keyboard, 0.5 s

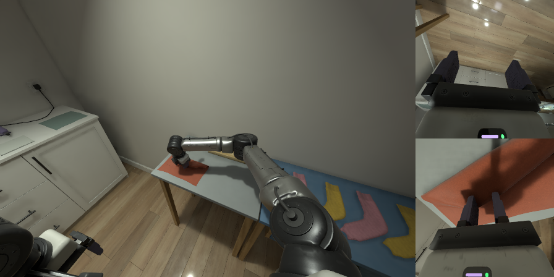R -140 609 544, 9 98 19, 74 6 -67, 30. L -261 365 39, 0 100 0, -32 0 -95, 94. Base. Camera 1444, 0 62 79, 100 0 0

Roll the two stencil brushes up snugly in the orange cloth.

R> d21 r12 w42 k1 j1
